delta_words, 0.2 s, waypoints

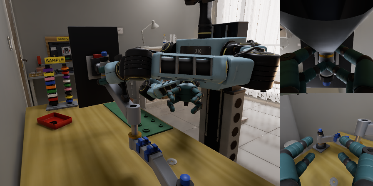R 130 203 559, -33 13 -94, -94 0 33, 48, tips 19 -32 131, 19 32 131, -19 32 131, -19 -32 131. L -112 117 639, -48 27 84, -87 -2 -49, 25, tips 20 20 129, 19 -21 131, -19 -5 124, -19 5 124. Base. Camera 1180, -1 27 96, 100 4 0

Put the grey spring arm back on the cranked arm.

R right 1 up 1 away 1 tipaway 0 open 1t500500500i500500500m500500500r500500500 L right 1 down 4 away 1 tipaway 1 tipleft 1 close 15t499473486i500543472m500522485r500476483 B500500500
